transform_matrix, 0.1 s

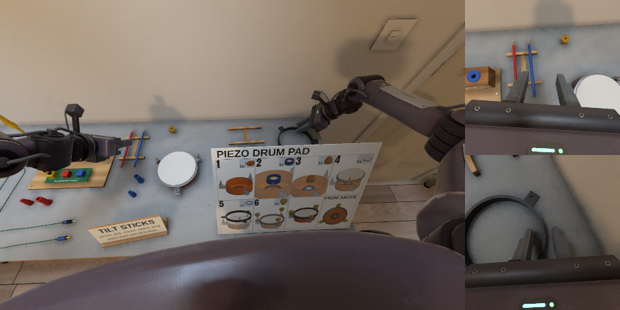R 600 -373 824, 25 48 -84, 89 -46 0, 30. L 517 293 960, 65 -18 -74, -28 -96 -1, 44. Base. Camera 124 -10 1426, 53 -8 -85, -14 -99 0
right matrix: 0.385 0.888 0.252 0.600 0.747 -0.461 0.480 -0.373 0.542 0.003 -0.840 0.824; gripper: 0.030
left matrix: 0.707 -0.280 0.650 0.517 -0.214 -0.960 -0.181 0.293 0.674 -0.011 -0.738 0.960; gripper: 0.044
base: 0.000 0.000 0.000

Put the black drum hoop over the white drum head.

right matrix: 0.385 0.888 0.253 0.599 0.747 -0.461 0.480 -0.372 0.542 0.004 -0.840 0.825; gripper: 0.000
